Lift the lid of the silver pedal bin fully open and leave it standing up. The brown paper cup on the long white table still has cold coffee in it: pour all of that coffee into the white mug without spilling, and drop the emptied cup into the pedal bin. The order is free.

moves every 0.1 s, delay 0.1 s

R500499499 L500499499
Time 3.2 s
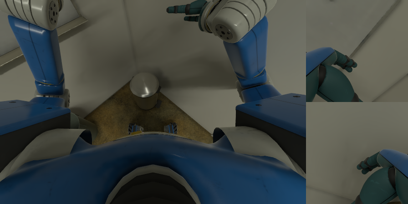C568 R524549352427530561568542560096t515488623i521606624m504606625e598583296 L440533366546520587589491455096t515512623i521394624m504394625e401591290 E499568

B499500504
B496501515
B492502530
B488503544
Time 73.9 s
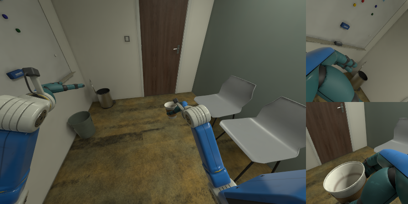C535 R529594362443567548565500576055t514510625i521580625m504579626e568627279 L415545343528520594596490473096t515512623i521394624m504394625e391602264 E488535

B577500499
B579500499
B579499500
B579499500
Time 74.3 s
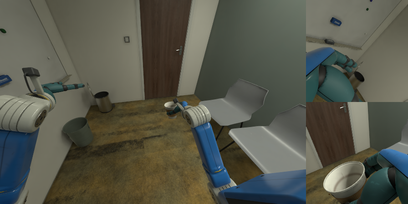C535 R529594362443567548565500576055t514510625i521580625m505579626e568627279 L415545343528520594596490473096t515512623i521394624m504394625e391602264 E488535

B580499500
B577500500
B577500500
Rt501509499m500497499 B578499499
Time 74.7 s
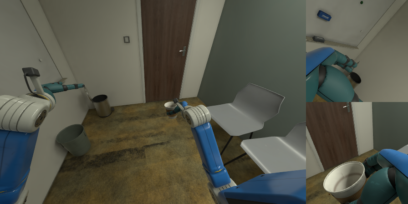C535 R529594362443567548565500576055t514510625i521580625m505579626e568627279 L415545343528520594596490473096t515512623i521394624m504394625e391602264 E488535

B578499499
B575499500
B575500500
B574500500
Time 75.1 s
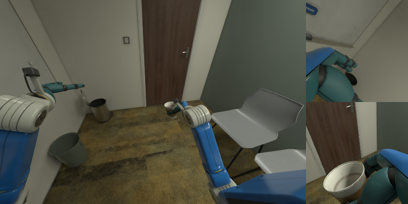C535 R529594362443567548565500576055t515510624i521580625m504579625e568627279 L415545343528520594596490473096t515512623i521394624m504394625e391602264 E488535

B572500500
B571499500
B568499500
B567499499
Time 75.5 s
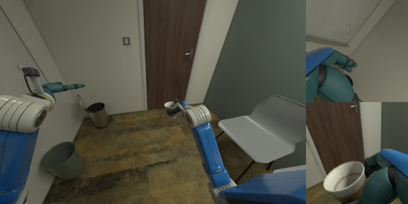C535 R529594362443567548565500576055t515510624i521580625m504579625e569627278 L415545343528520594596490473096t515512623i521394624m504394625e392602264 E488535

B564499499
B562500500
B560500500
B558500500
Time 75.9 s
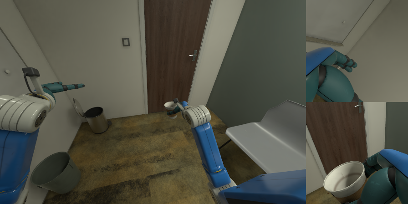C535 R529594362443567548565500576055t515510624i521580625m504579625e569627275 L415545343528520594596491473096t515512623i521394624m504394625e392602260 E488535

B554499500
B552500500
B549500500
Rt502508500i500494500 B545500500
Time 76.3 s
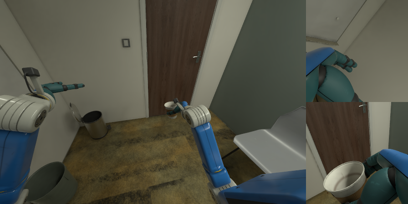C535 R529594362443567548565500576055t515510624i521580625m504579625e568627277 L415545343528520594596490473096t515512623i521394624m504394625e391602262 E488535

B543499500
B540499500
B536500499
B533500499
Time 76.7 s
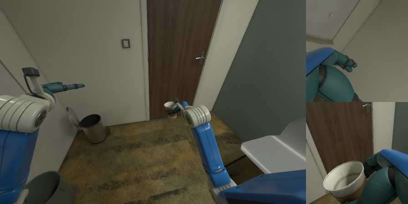C535 R529594362443567548565500576055t516510624i521580626m504579625e569627276 L415545343528520594596490473096t515512623i521394624m504394625e392602262 E488535

B529500500
B526500500
B522500500
B519500500
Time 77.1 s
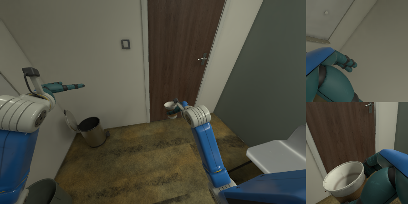C535 R529594362443567548565500576055t516510624i521580626m504579625e569627276 L415545343528520594596490473096t515512623i521394624m504394625e392602261 E488535

B515500500
B512500500
B508499500
Rt499508500 B504500500
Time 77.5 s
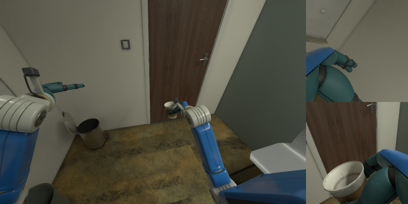C535 R529594362443567548565500576055t516510624i521580626m504579625e569627275 L415545343528520594596490473096t515512623i521394624m504394625e392602260 E488535

B502499501
B505497505
B510494511
B515491517
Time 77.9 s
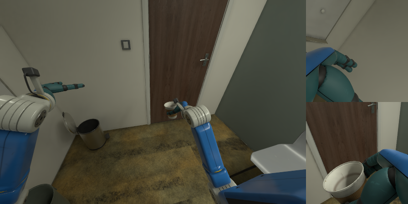C535 R529594363443567549565500576055t515510625i521580626m504579625e569627276 L415545343528519594596491473096t515512623i521394624m504394625e392603261 E488535

B520487523
B526483529
B531481535
B536478540
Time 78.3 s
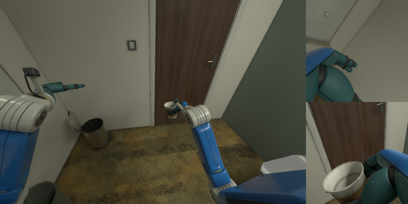C535 R529594363443567548565500576055t515510625i521580626m504579625e569627276 L415545343528520594596490473096t515512623i521394624m504394625e392603261 E488535

B540476545
B545474549
B549472554
B553469558
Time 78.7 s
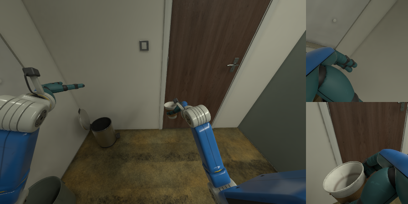C535 R529594363443567548565500576055t515510625i521580626m504579625e569627280 L415545343528520594596491473096t515512623i521394624m504394625e392603261 E488535

B556467562
Rt501509500 B558466564
B561465567
B562465568
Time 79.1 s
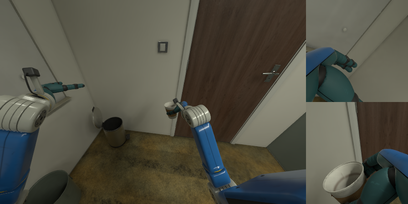C535 R528594363443567548565500576055t515510625i521580626m504579625e568627280 L415545343528520594596491473096t515512623i521394624m504394625e392603261 E488535

B565464570
B565464571
B567462573
B565463572
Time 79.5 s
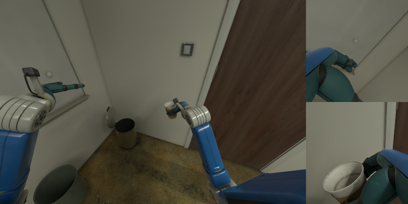C535 R528594362443567548565500576055t515510625i521580626m504579625e569627275 L415545343528520594596491473096t515512623i521394624m504394625e392602260 E488535

B566463572
B564464570
B563464569
B560466566
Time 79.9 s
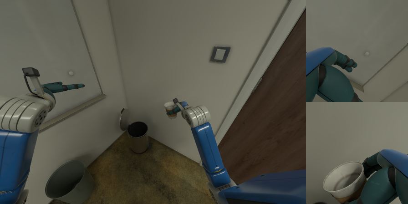C535 R528594362443567548565500576055t515510625i521580626m504579625e568627280 L415545343528520594596491473096t515512623i521394624m504394625e392602260 E488535

B560466565
B557467563
B552469558
B550471555
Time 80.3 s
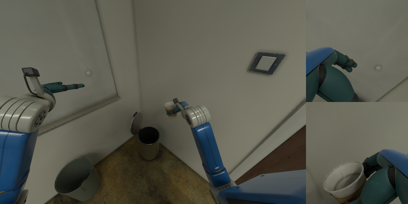C535 R528594362443567548565500576055t515510625i521580626m504579625e568627279 L415545343528520594596491473096t515512623i521394624m504394625e392602260 E488535

B546473551
B541476545
B536479540
B531481535
